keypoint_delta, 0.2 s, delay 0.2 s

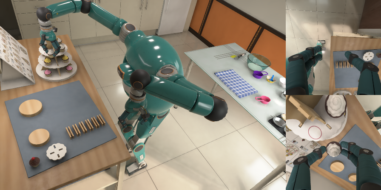R -456 763 1098, 0 100 -1, 97 0 -25, 36, tips 0 -27 145, 12 26 146, -12 26 147. L 53 697 561, 0 100 -1, -88 0 -47, 60, tips 0 39 145, 12 -38 147, -12 -38 146. Base. Camera 981, 9 69 72, 99 -13 0

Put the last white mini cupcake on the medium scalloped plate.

R460494548513499498484500503t500502499i500499499m500497500 Lt500500500i500501499m500500500 B500500500
